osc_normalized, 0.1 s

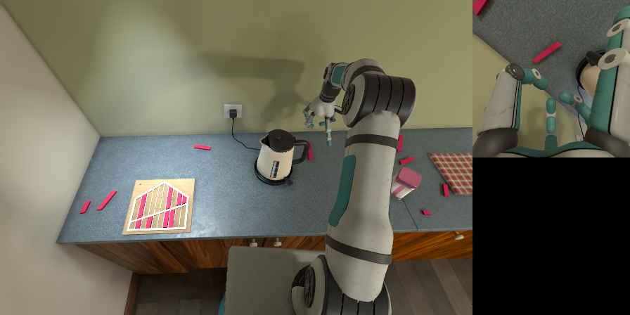R 724 -116 194, 2 1 -100, 2 100 1, 27, tips 0 -22 133, 113 -37 129, 12 17 133, -13 17 132, -110 -36 132. Base. Camera 17 190 905, 58 3 -81, 6 -100 0

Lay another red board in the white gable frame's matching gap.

[0.007, -0.041, -0.167, -0.002, -0.005, -0.006, 0.66, 0.000, 0.000, 0.000, 0.000, 0.000, 0.000, 0.000, 0.000, 0.000, 0.000, 0.000, 0.000, 0.000, 0.000, 0.000, 0.000, 0.000, 0.000]
